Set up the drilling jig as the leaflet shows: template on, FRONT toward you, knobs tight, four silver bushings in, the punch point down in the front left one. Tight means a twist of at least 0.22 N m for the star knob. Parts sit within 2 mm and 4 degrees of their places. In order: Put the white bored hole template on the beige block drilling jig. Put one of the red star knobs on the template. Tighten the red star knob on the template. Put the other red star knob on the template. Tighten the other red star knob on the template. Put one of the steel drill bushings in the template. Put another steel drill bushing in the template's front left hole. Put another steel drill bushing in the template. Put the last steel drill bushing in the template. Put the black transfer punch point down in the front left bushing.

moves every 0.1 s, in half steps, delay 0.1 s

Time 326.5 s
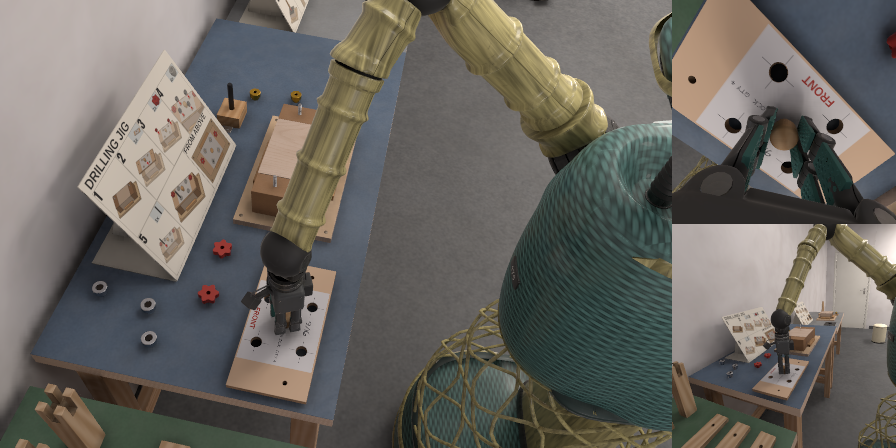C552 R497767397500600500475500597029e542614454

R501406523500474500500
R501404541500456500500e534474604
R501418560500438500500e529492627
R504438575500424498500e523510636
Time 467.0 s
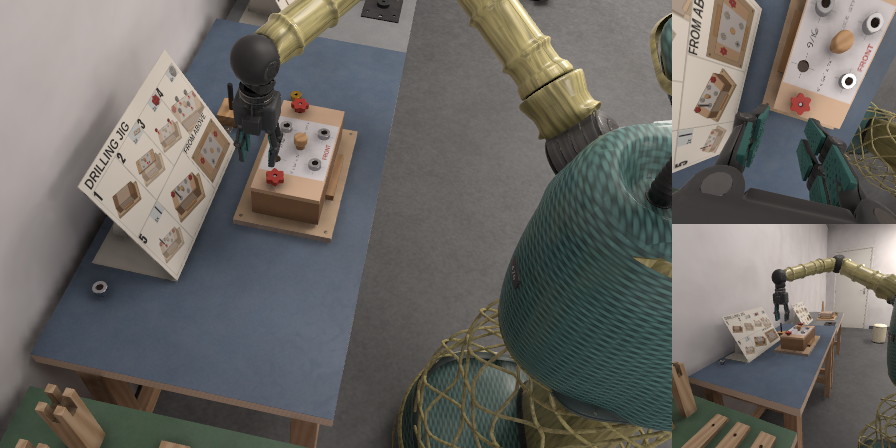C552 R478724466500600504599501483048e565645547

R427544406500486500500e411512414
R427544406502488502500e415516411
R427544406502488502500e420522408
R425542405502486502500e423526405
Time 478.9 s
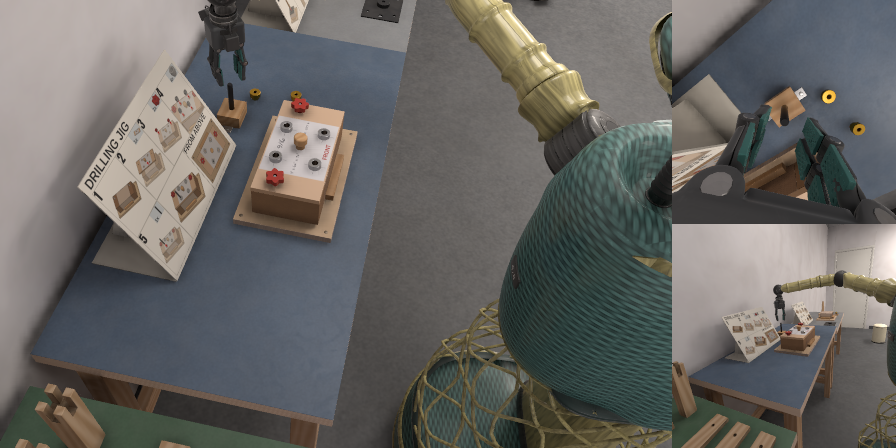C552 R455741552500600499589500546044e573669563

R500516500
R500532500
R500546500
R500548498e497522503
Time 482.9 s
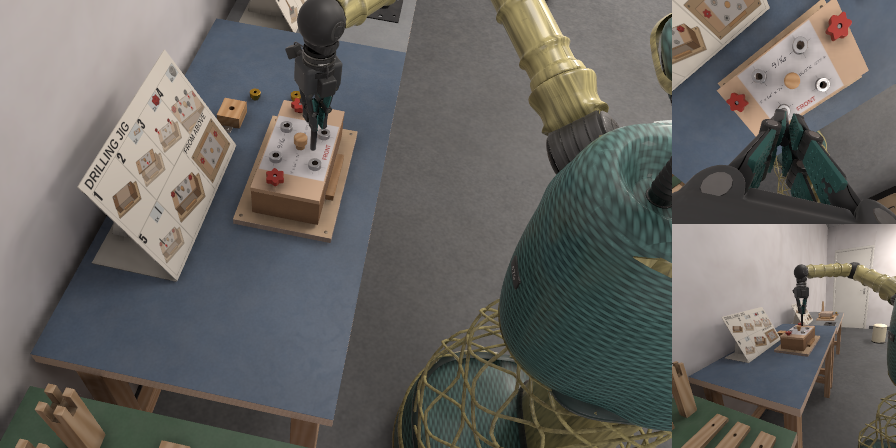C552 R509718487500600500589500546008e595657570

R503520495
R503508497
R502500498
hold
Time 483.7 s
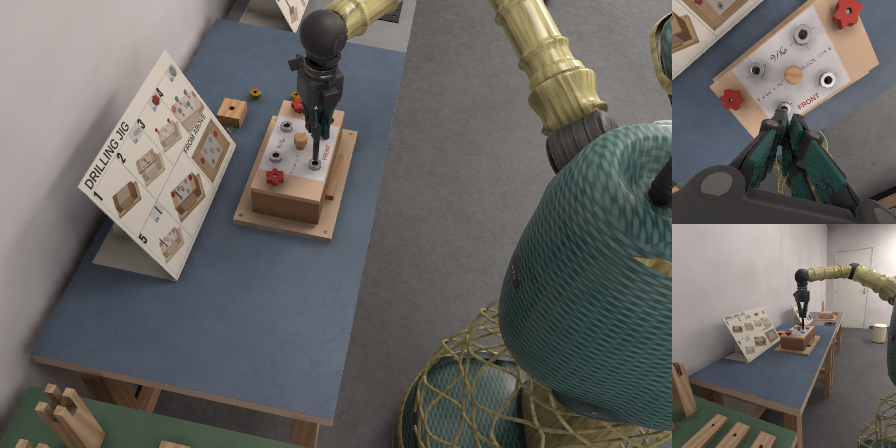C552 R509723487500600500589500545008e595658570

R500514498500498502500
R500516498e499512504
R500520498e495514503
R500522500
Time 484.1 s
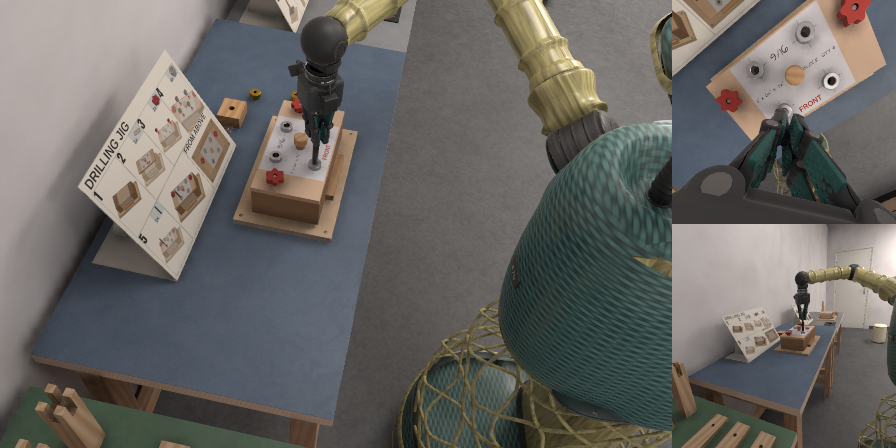C552 R509727486500600499589501546008e595659571

R500522500
R500516498
R500510498
hold
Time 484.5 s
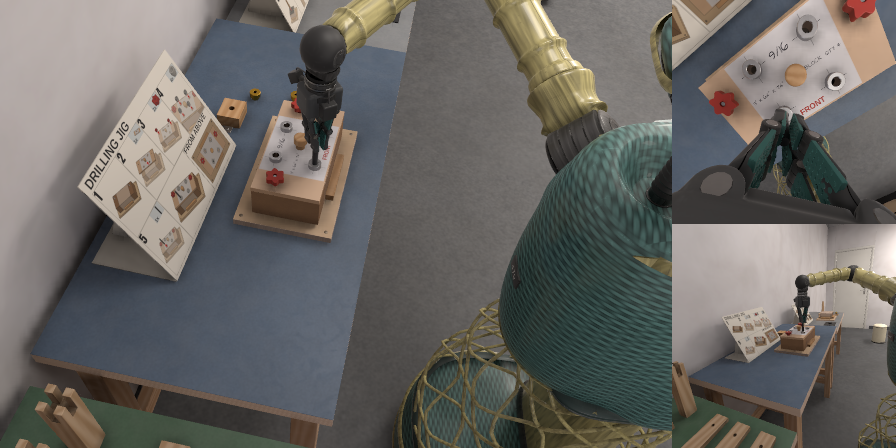C552 R509731487500600499589501546008e594661571

hold
R500502498500500500540
R500502498500500500540
R500500498500500500540
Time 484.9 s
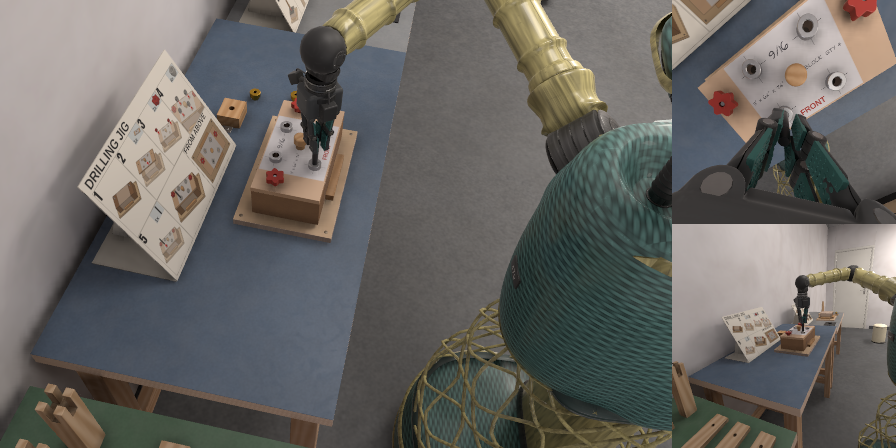C552 R509731487500600499589501546024e594661571

R500498498500500500521
hold
hold
hold
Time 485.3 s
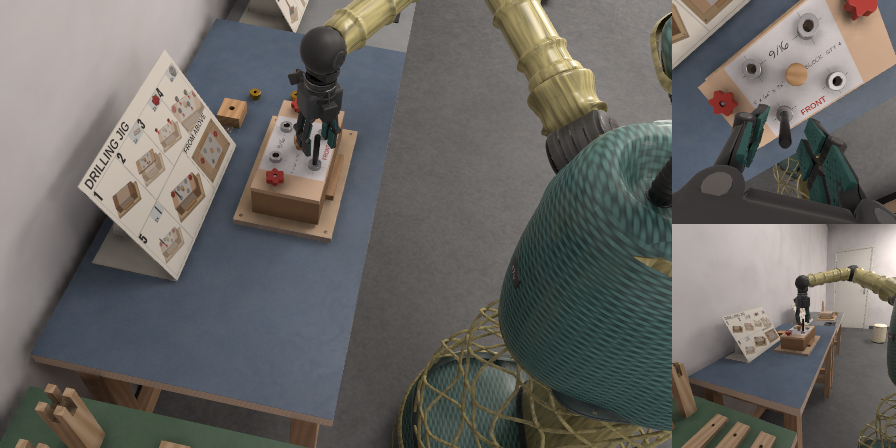C552 R509731486500600499589501546048e594661571

hold
hold
hold
R500498500
R500486500
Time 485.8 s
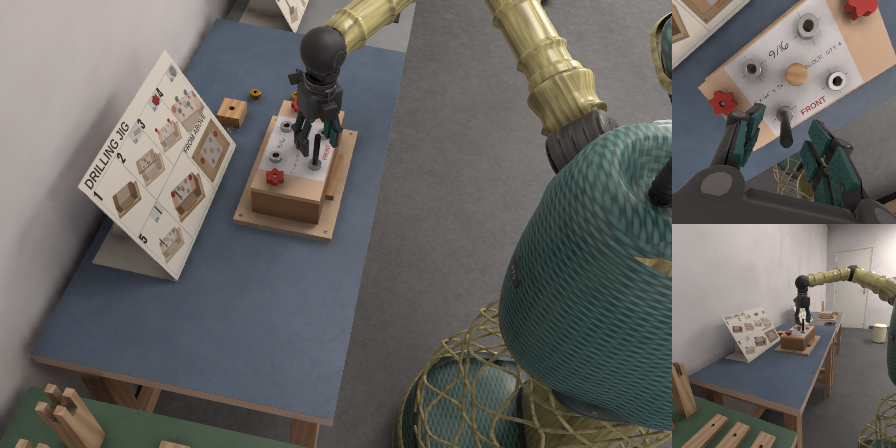C552 R509731486500600499589501546057e594661571

R500470498
R504444493
R507424485e504474491
R517420469e497470485
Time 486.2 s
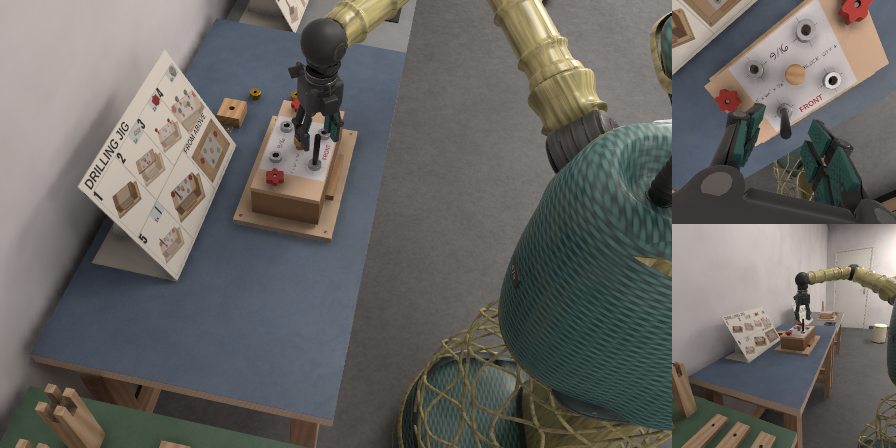C552 R510725486499600499589501546057e595659571

R525430454e492464482
R524446450e488466481
R522462456e488472481
R517478469500500498500e490482488
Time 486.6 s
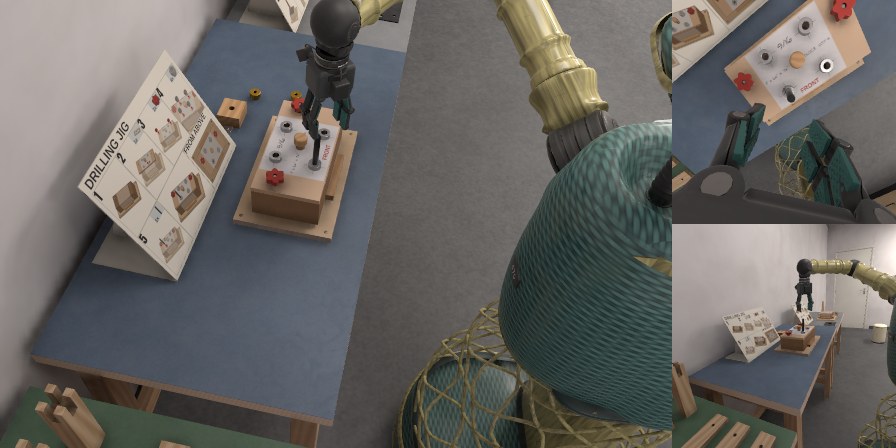C552 R514710478499600499589501546057e594652568

R510486482
R504494491
hold
hold
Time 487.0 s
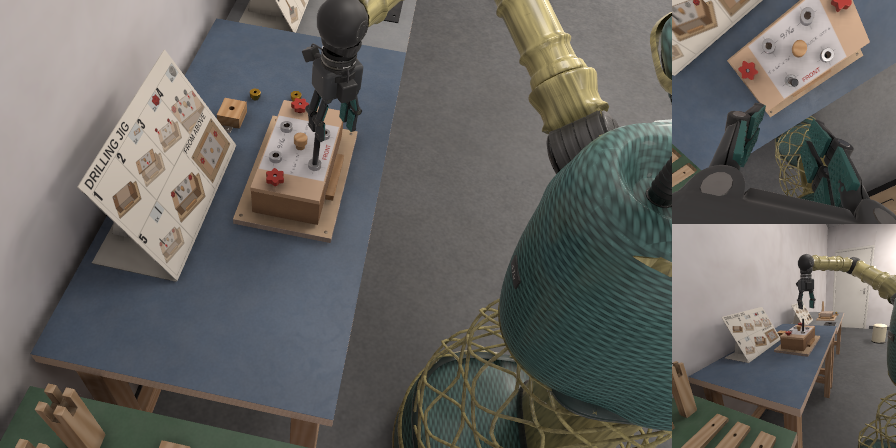C552 R516706473500600500589500546057e593649566

hold
hold
hold
hold
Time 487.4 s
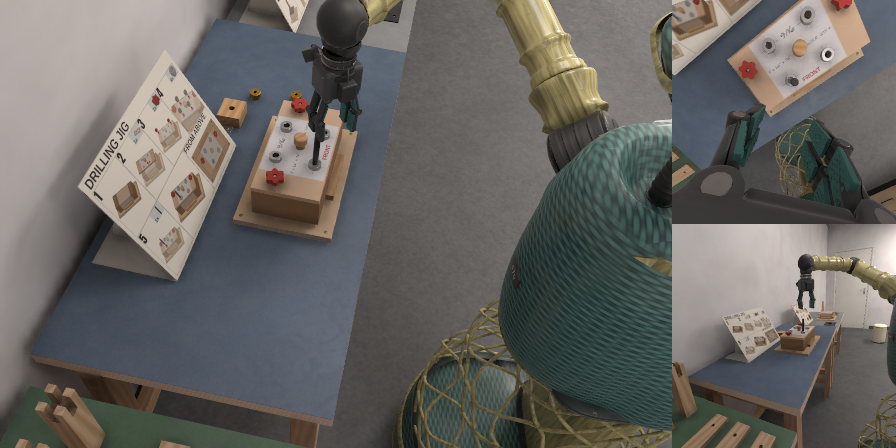C552 R516707473500600500589500546057e593649566

hold
hold
hold
hold
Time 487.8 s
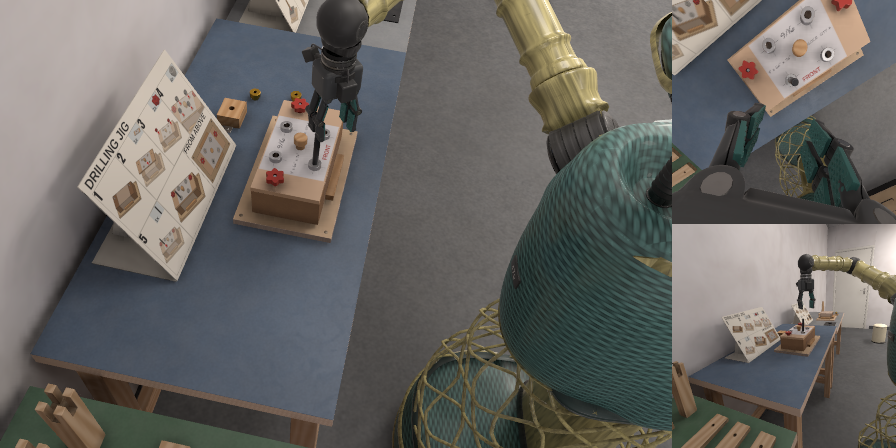C552 R516706473500600500589500546057e593649566

done
